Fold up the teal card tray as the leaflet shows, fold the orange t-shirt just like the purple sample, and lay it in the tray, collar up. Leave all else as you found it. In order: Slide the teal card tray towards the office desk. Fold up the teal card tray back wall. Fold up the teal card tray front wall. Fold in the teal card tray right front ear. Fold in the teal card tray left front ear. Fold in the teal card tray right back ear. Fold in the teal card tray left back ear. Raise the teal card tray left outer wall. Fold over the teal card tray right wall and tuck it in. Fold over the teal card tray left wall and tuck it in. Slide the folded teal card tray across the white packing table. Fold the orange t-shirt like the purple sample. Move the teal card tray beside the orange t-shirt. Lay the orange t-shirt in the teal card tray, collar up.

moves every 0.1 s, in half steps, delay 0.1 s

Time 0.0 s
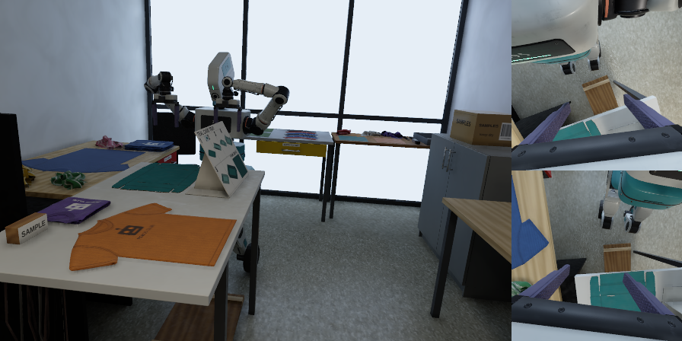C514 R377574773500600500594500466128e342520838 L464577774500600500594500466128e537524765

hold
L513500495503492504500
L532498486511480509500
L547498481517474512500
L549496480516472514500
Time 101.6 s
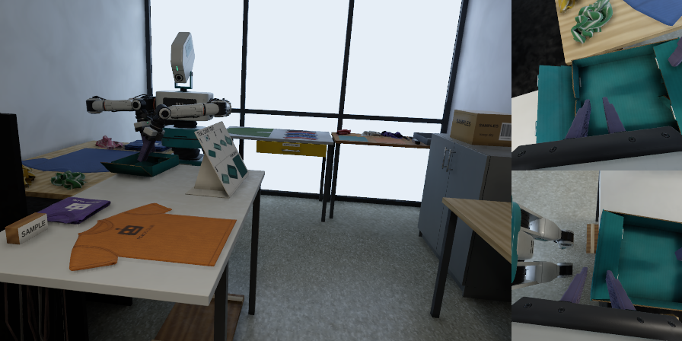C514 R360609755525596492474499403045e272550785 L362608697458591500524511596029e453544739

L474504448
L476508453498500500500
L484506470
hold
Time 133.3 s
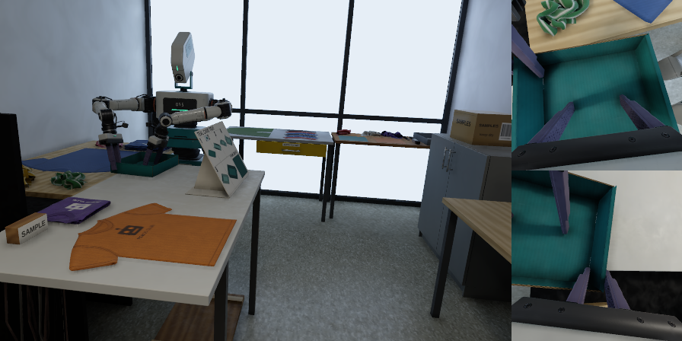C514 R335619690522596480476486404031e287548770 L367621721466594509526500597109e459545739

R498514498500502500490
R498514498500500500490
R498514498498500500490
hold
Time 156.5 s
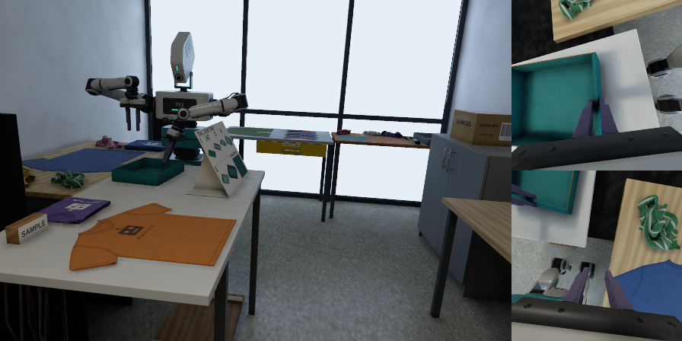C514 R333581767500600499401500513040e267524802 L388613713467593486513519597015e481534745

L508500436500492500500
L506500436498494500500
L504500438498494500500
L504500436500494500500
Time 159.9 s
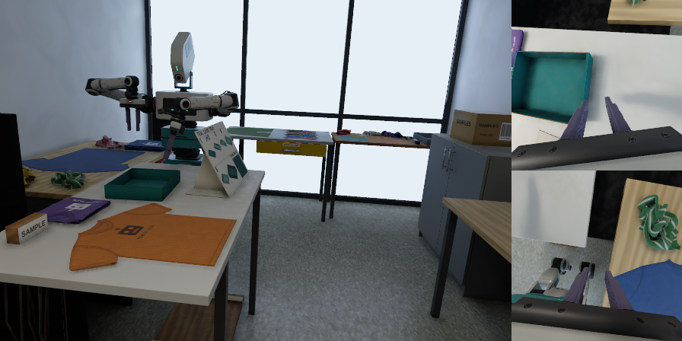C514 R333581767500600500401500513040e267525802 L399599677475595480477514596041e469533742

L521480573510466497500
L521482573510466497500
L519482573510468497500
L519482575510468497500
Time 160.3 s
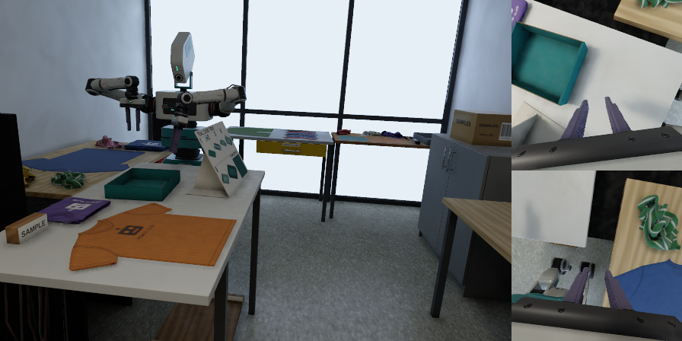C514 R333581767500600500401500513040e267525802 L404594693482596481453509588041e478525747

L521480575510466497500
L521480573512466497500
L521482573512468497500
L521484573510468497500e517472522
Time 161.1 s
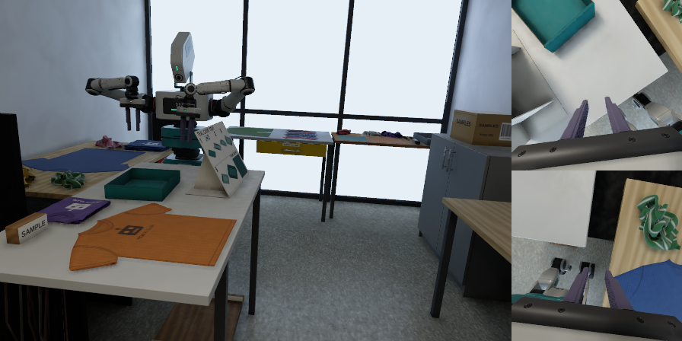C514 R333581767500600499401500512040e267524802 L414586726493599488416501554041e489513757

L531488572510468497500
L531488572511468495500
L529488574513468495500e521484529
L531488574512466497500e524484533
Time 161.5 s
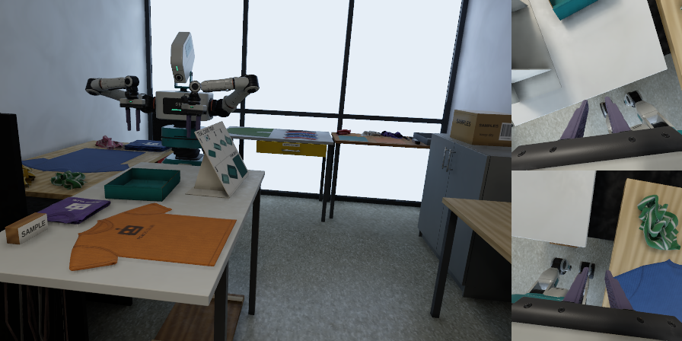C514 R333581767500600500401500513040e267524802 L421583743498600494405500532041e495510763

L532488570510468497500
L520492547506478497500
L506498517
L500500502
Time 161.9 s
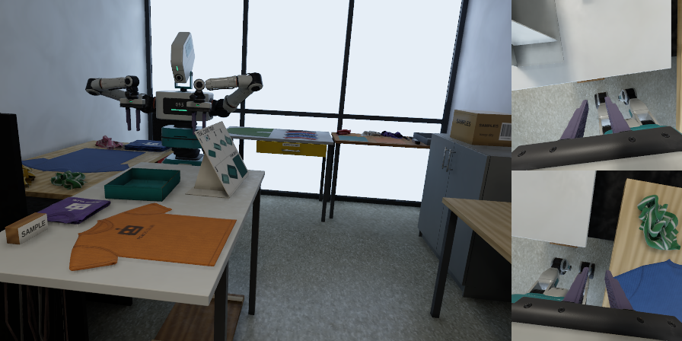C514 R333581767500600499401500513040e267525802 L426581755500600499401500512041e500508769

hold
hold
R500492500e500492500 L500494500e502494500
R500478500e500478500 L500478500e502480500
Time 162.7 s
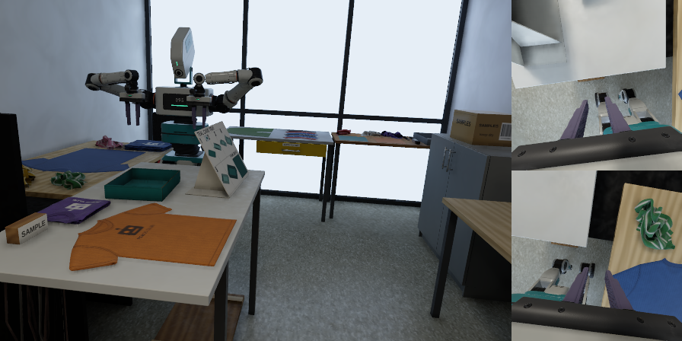C514 R333572767500600499401500513040e267517802 L426572755500600500401500513041e500501769

R500464500e500462500 L498464498e500462500
R500474500e498468500 L500474500e500466498
R500488500e498480500 L500488500e502480496
Le502494498
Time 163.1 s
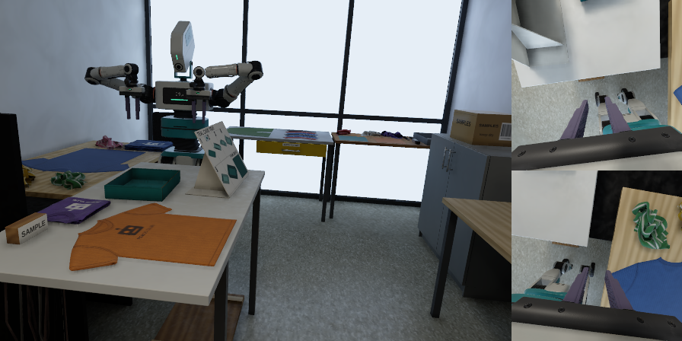C514 R333565767500600499401500512040e267509802 L426565755500600500401500513041e500492769

hold
hold
hold
B499500499
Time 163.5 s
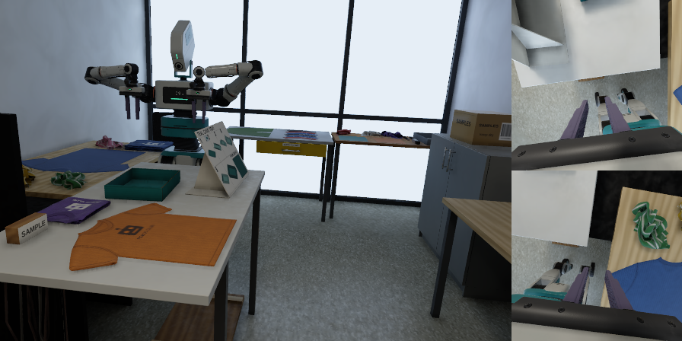C514 R333565767500600499401500513040e267508802 L426565755500600500401500513041e500492769

B492500492
B480500480
B467501466
R499498508 B456502455
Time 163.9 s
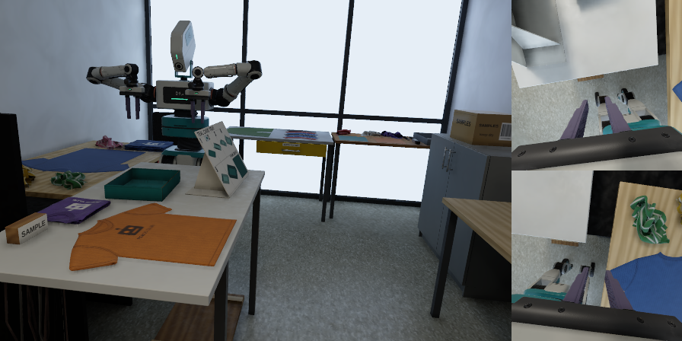C514 R331565775500600500401500517040e266508810 L423566759500600500401500517041e498492770

L500498504 B447503446
R500498502 B441503440
B439503437
R500500502 B439503438
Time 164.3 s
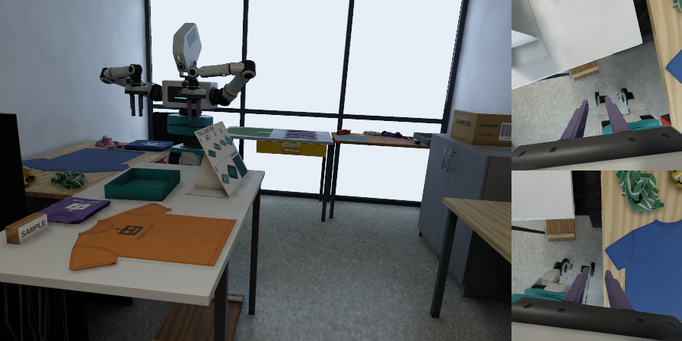C514 R326565811500600499406500533040e268508853 L415565779500600500406500533041e491491776

B443504441
B449503447
B457502456
B468501467
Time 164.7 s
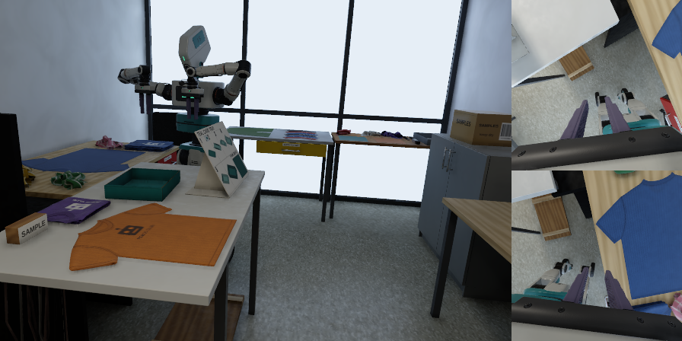C514 R328565848500600499413500549040e279509901 L410565801500600500413500549041e484491785

B481501480
R499500494
B501500502
L500502496502500500500 B503500509
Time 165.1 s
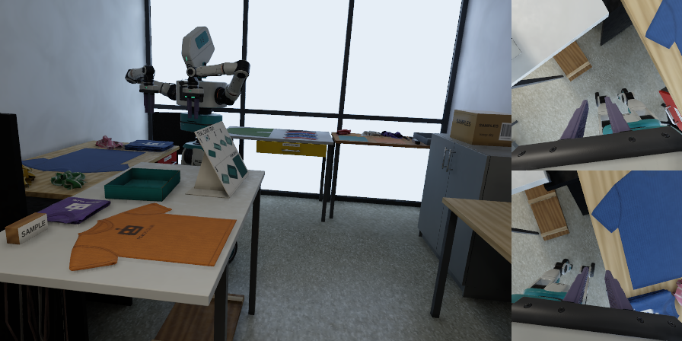C514 R330565858500600499416500554040e285508918 L409565807500600500416500554041e482491789

B503500514
B504500519
R502500500 L500500500 B505500524
R500502498 B506500529
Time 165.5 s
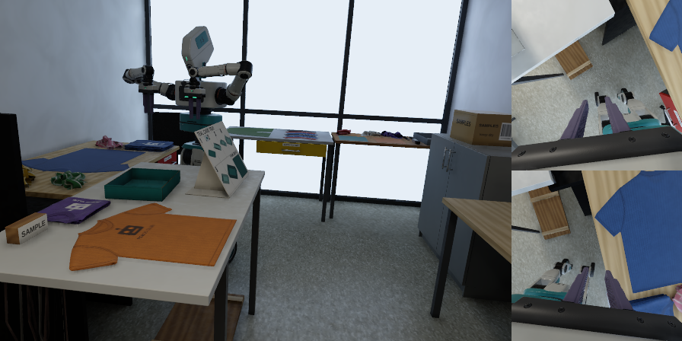C514 R331565852500600499413500549040e284508911 L413565805500600500413500549041e485492790

R500500498 B508500535
B509500540
B510500544
B511501548
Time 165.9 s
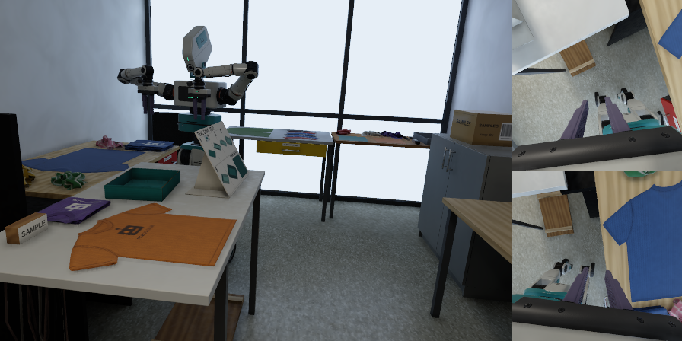C514 R334565839500600499408500539040e281508894 L421565802500600500408500539041e494492795

R502500500 L502500500 B512501553
B513501557
B514500561
B515501565
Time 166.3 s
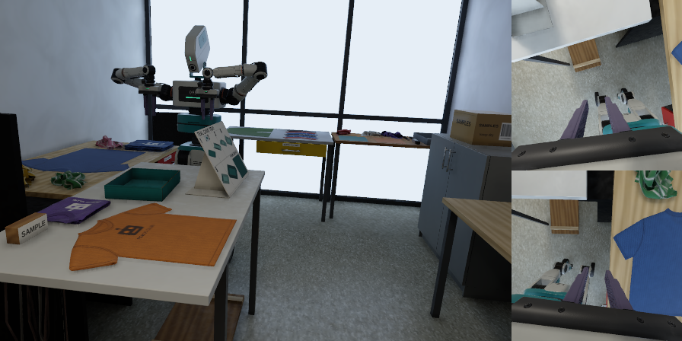C514 R342565822500600500403500523040e280508867 L434565799500600500403500523041e507492804

B516501568
B516501571
B517501574
R500500500 B517501576
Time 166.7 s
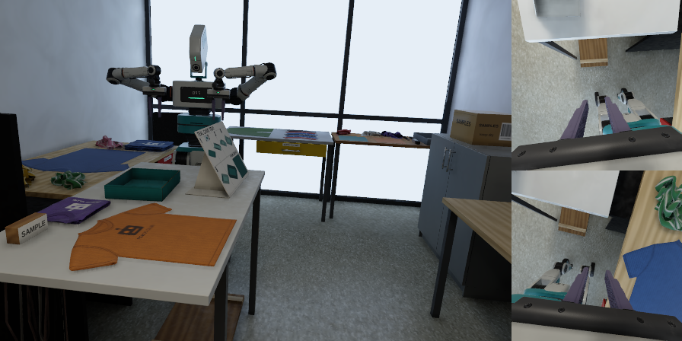C514 R356565801500600500400500502040e286508833 L450565799500600500400500502041e521492819

B518501578
B518502580
B519502582
B519501583
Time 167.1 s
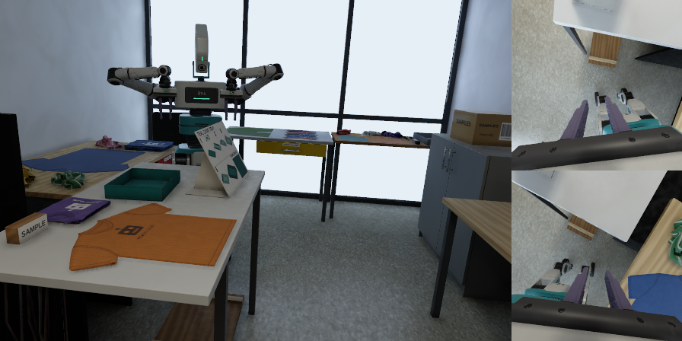C514 R377565782500600500403500477040e301508796 L469565803500600500403500478041e532492839

B519501584
R500500500 B519502584
B519502584
B519501584
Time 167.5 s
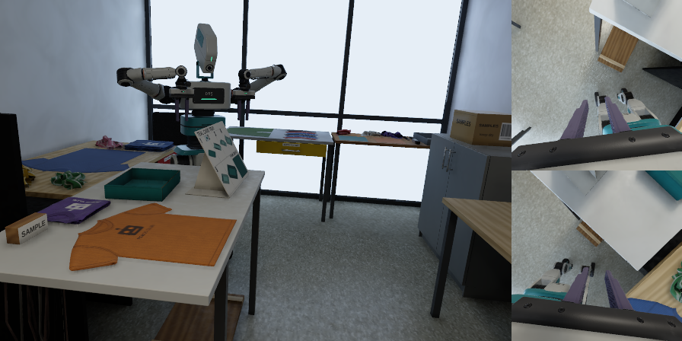C514 R404565768500600500412500453040e326508762 L487565812500600500412500453041e539492863

B519501583
B519501582
B519501581
B519502580
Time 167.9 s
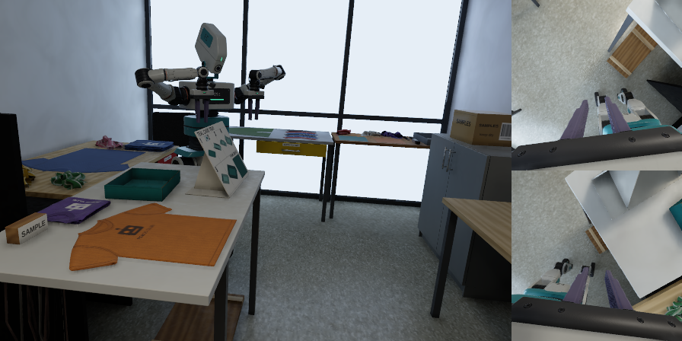C514 R433565761500600500427500432040e359508735 L502565825500600500427500432041e539492888

B518502578
B517501575
B516501572
B516501569
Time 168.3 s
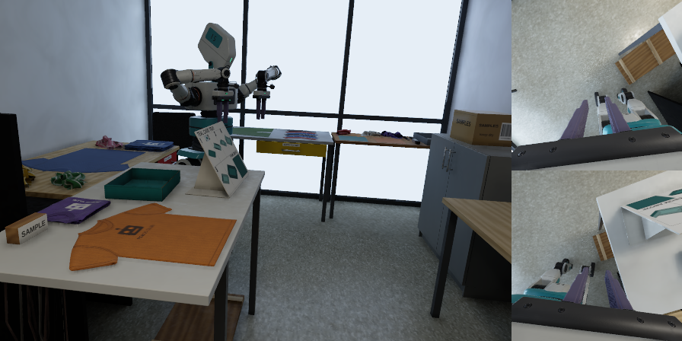C514 R461565762500600500445500417040e396508719 L513565840500600500445500417041e534492910

B515501566
B514501563
B514501560
B513500556
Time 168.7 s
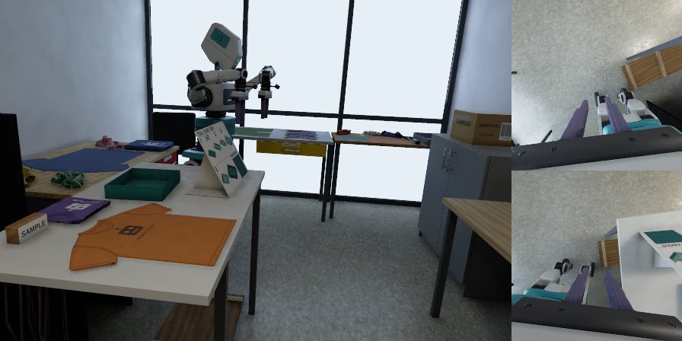C514 R483565767500600500463500407040e429508713 L519565855500600500463500407041e525492928

B512500551
B510501546
B509501542
R498500500 B509500537
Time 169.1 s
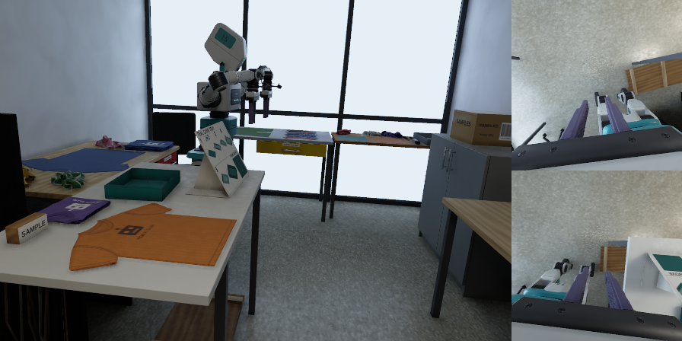C514 R500565775500600500478500403040e456508712 L521565866500600500478500403041e515492940

B508500532
B506500527
B505500522
B504500517
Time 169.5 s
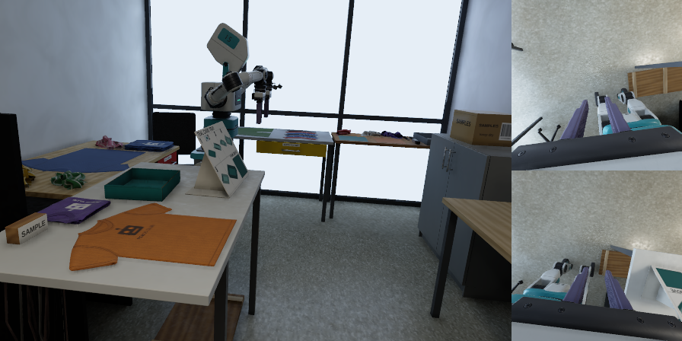C514 R509565780500600500487500401040e472508714 L522565874500600500487500401041e508492947

R500500498 L500500498 B502500511
B501500506
B503500502
B510500500
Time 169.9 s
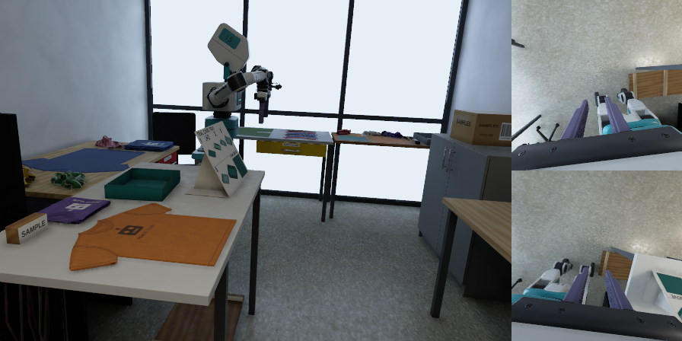C514 R512565782501600500490500401040e478508715 L521565876500600500490500401041e506492949

R502500500 B521500499
B533500500
B543500500
B551500500
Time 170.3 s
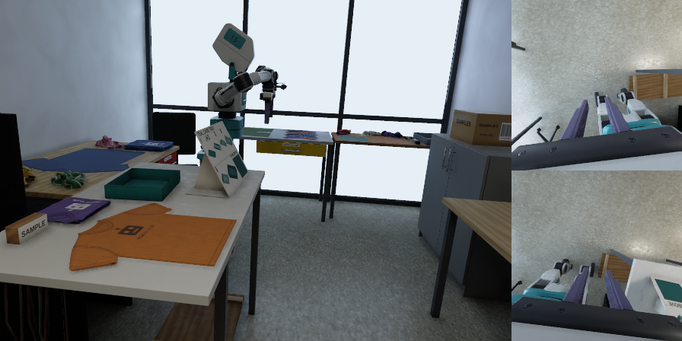C514 R522565781501600500490500401040e487508714 L532565875500600500490500401041e514492948

B557500500
B561500500
B564500500
B565500500
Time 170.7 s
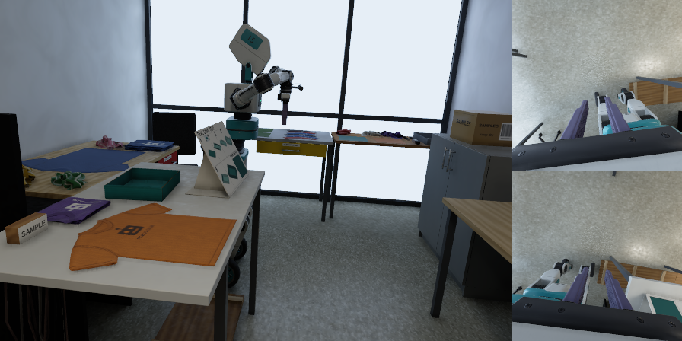C514 R548565778501600500490500401040e511508712 L558565872500600500490500401041e539492946

B563500500
B560500500
B555500500
B548500500
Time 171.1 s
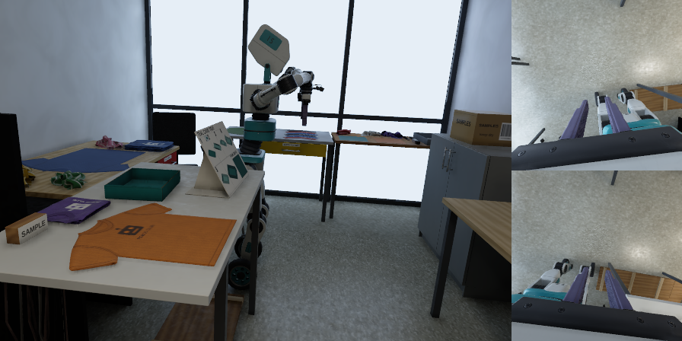C514 R576565775500600500490500401040e539508709 L586565869500600500490500401041e567492943

B540500500
B530500500
B520500500
B509500500
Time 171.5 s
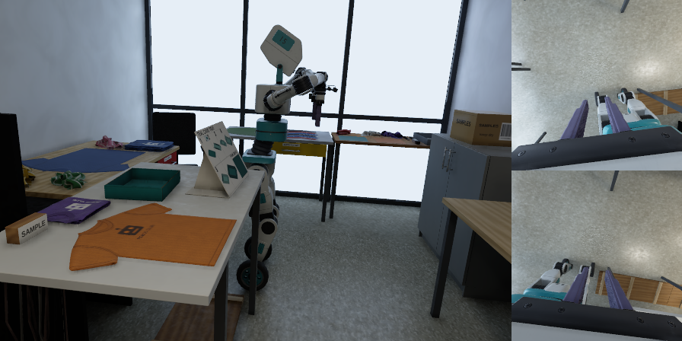C514 R593565774500600500490500401040e558508707 L603565867499600500490500401041e585492941

B503500498
B505500492
B512500485
B519500478
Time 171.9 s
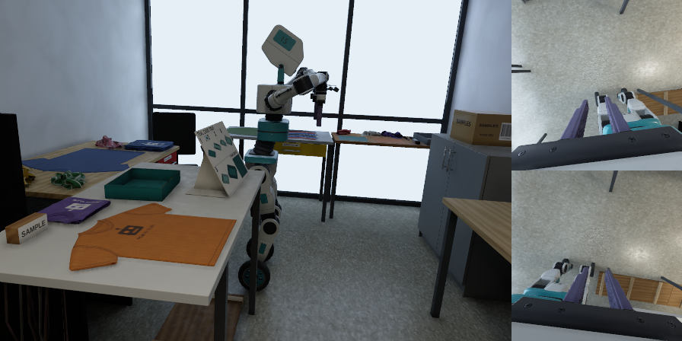C514 R593565772501600500488500401040e560508706 L605565866500600500488500401041e590492940

L504500498 B525499472
R500500498 B530499466
L500500498 B535499460
B539498453
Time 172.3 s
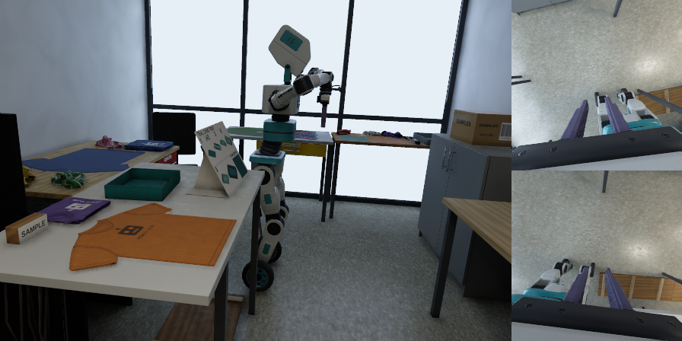C514 R599565764501600500479500402040e559508702 L619565856500600500479500402041e608492932

L502502498 B544498448
B548498443
B552497439
R500500500 B555496434
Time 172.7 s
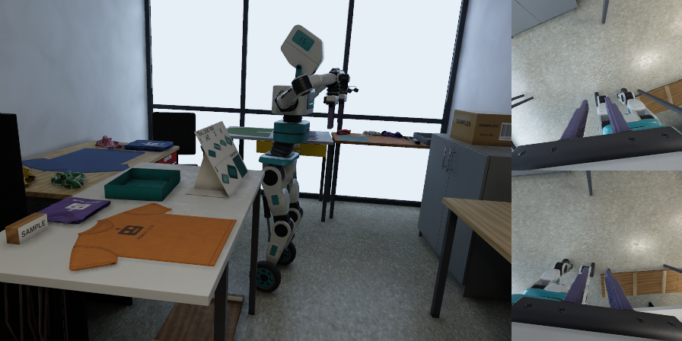C514 R606565749501600500463500407040e556508695 L641565836500600500463500407041e642492914

B558496430
R498502498 B561496427
B564496425
L500500498 B566495422
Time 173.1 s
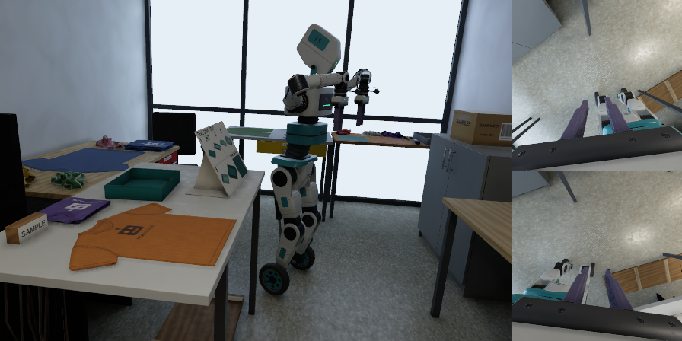C514 R611565727501600500444500417040e550508685 L665565804500600500444500417041e681492881

B568495420
B569495418
B569495417
B569494417
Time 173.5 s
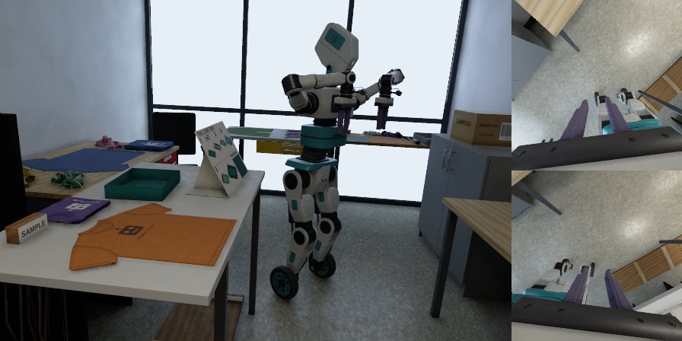C514 R611565701501600500425500434040e542509676 L682565763500600500425500434041e717492834

B569494418
B569495419
B567495420
B565495422
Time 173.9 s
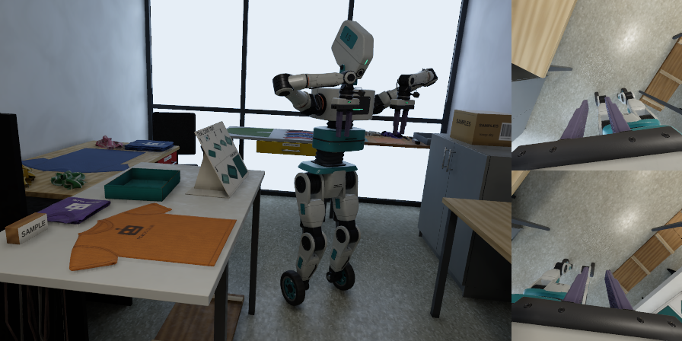C514 R604565676501600500411500455040e531509669 L689565717500600500411500455041e740492777

B564496424
B561496427
B558496431
B555497435
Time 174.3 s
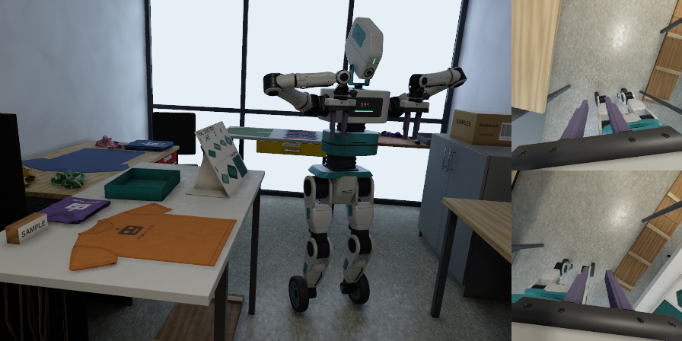C514 R593565655500600500403500477040e520509665 L685565676500600501403500477041e749492721

B552497439
B547497443
B543498448
R500498502 B538499454
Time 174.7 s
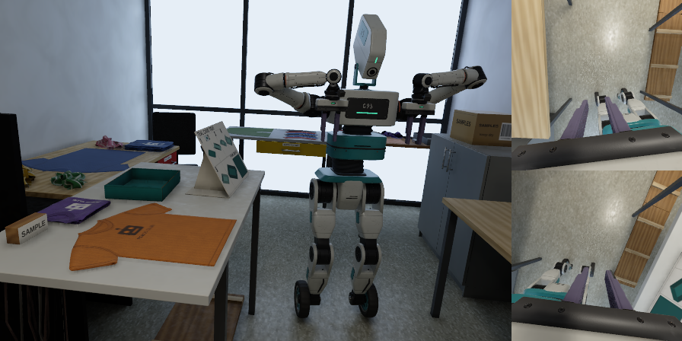C514 R580565641500600500400500495040e510509664 L674565644500600501400500496041e745492676

B534499461
B529499467
B523499472
B517500478
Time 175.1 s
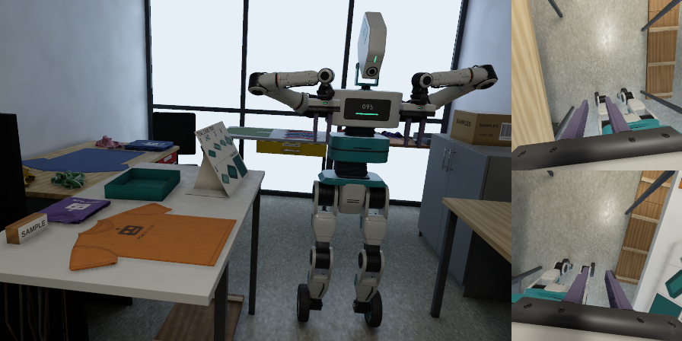C514 R571565633500600500400500507040e504508664 L665565625500600501400500507041e738492646

R502500502 L502498504 B512500485
L504500502 B507500492
L502500500 B504500498
B508500501
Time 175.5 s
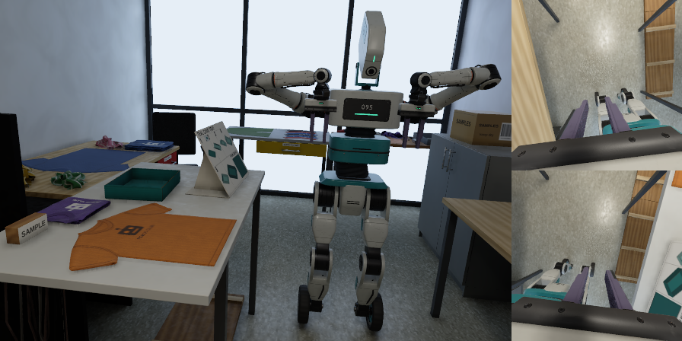C514 R568565631500600500401500511040e502508665 L662565620500600500401500511041e735492635

B516500501
B526500500
B536500499
B544500500
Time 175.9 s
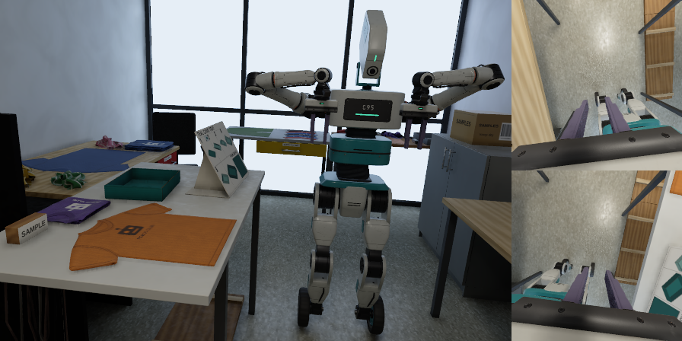C514 R567565623500600499401500511040e501508658 L661565612500600500401500511041e734492629

B551500500
B556500500
B561500500
B564500500
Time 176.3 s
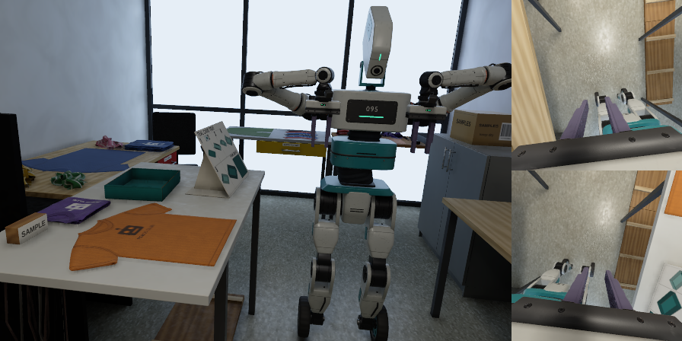C514 R565565599500600499401500511040e498508636 L658565588500600500401500511041e732492607

R500500498 B566500500
B567500500
B567500500
B565500500
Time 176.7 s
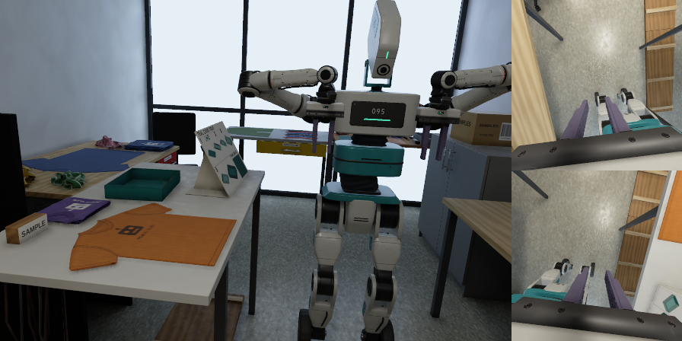C514 R561565569500600499401500511040e495508607 L655565559500600500401500511041e729492578

B562500500
B558500500
B552500500
B546500500
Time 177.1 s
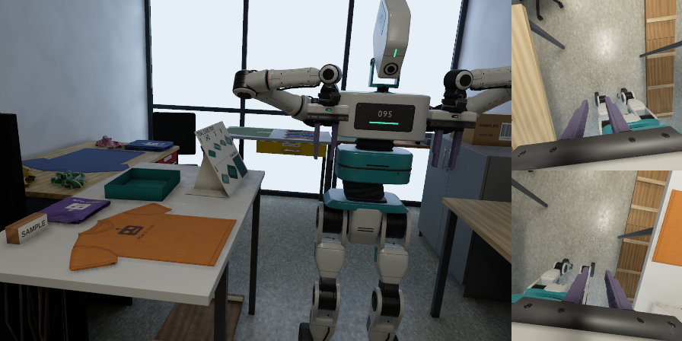C514 R558565542500600500401500511040e492508579 L652565532500600500401500511041e726492550

B538500500
B530500500
B521500500
B512500500
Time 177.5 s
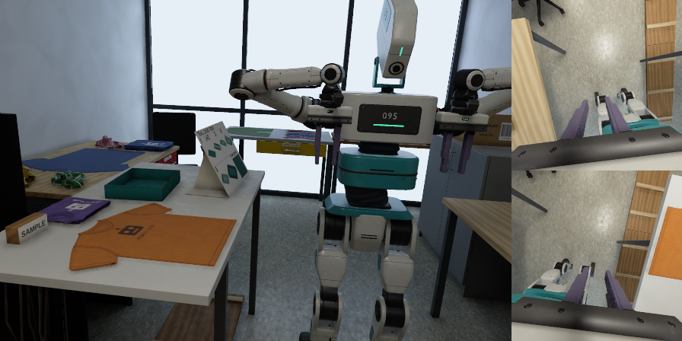C514 R556565526500600500401500511040e490508562 L650565516500600501401500511041e724492532

hold
hold
B501500500
B508500500
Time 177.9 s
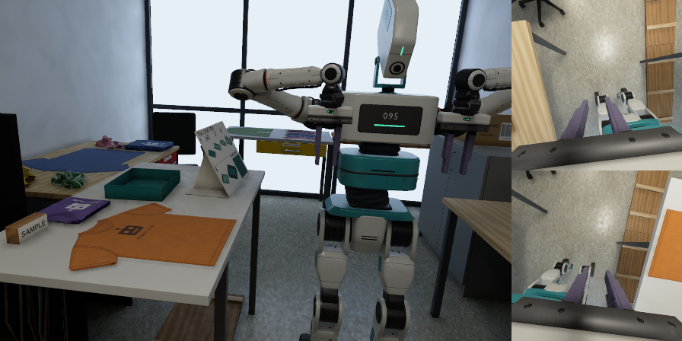C514 R556565525500600499401500511040e490508559 L650565514500600500401500511041e723492529

B521500500
B536500500
B547500500
B550500500
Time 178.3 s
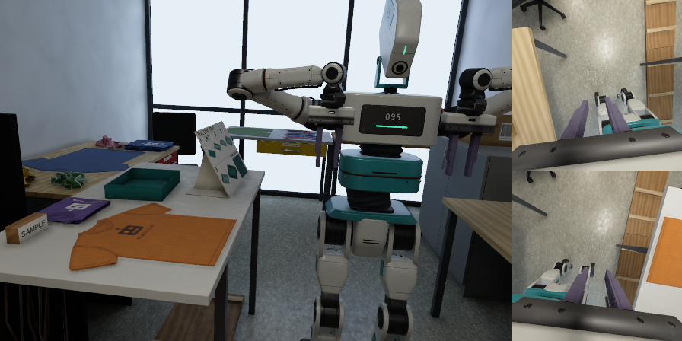C514 R555565514500600499401500511040e489508551 L649565504500600500401500511041e722492521

B544500499
B532500499
B516500500
B505500497
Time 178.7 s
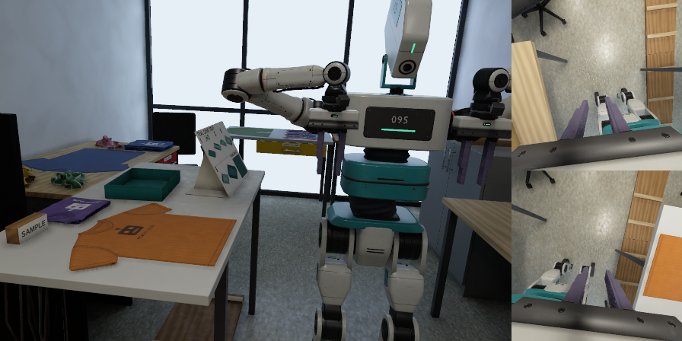C514 R553565496500600500401500511040e487508532 L646565485500600501401500511041e720492502

B503500490
B508500480
B514500470
B519499461
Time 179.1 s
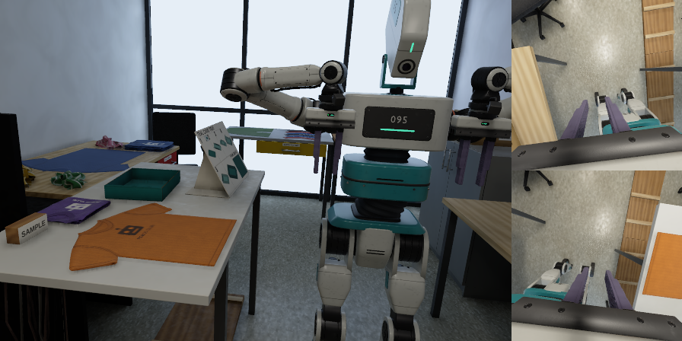C514 R550565497500600499401500515040e485508533 L643565482500600500401500515041e718492496

R498500500 L498500500 B523499453
R498500502 B527499446
B531498439
B533498433
